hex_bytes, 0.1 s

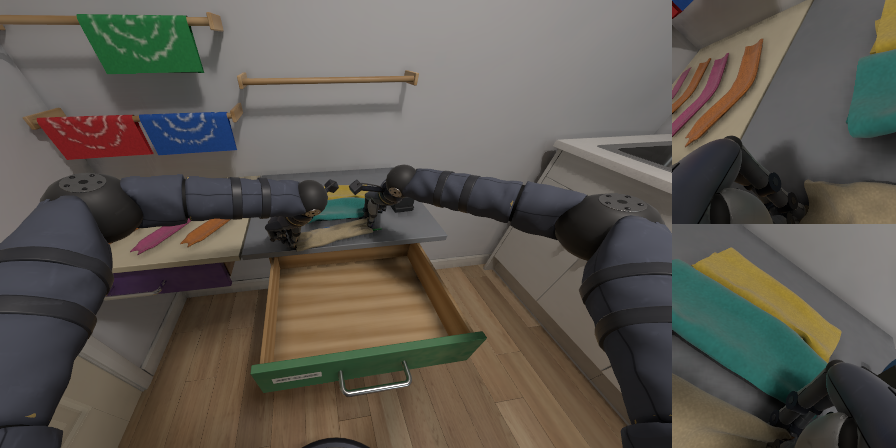R 103 436 552, -8 100 -1, -15 0 99, 0, tips 15 39 125, 24 50 125, 6 47 125, -10 41 60, -21 40 54. L -128 441 463, 1 100 1, 82 0 -58, 0, tips 14 -41 125, 23 -46 124, 6 -49 125, -10 -41 59, -22 -41 54. Base. Head 0 39. Camera 1256, 0 63 78, 100 0 0

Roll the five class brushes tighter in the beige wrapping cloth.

800800800800800800FFF800800800800800800800800800800800800800800800800800800800800800FFF800800800800800800800800800800800800800800800800800800800800
